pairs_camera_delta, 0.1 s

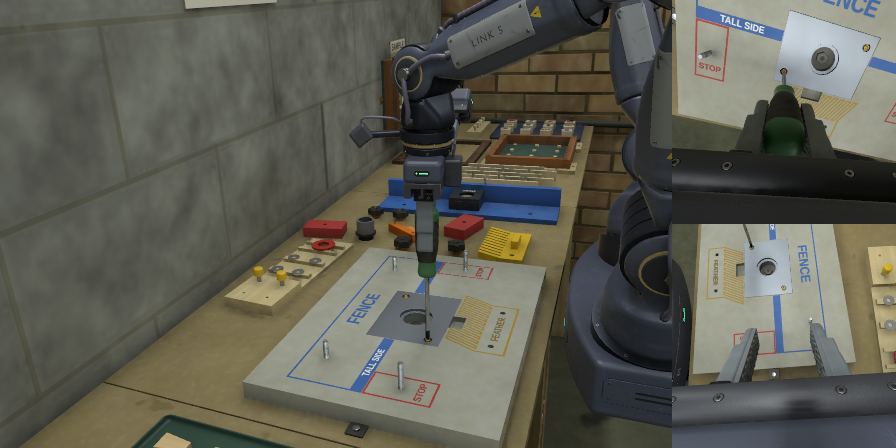R 172 -130 1085, -23 92 -31, -91 -9 41, 48. L 124 18 827, 5 94 35, 25 -35 90, 29. Base. Camera 503, -6 -93 -35

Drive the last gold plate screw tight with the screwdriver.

R: position x=+0 y=+0 z=+0 | L: position x=+1 y=-3 z=+0 rotation rx=-1.4 ry=-20.5 rz=-7.8 grip=-29 | base forward=+0 left=+0 turn_left=+0.0
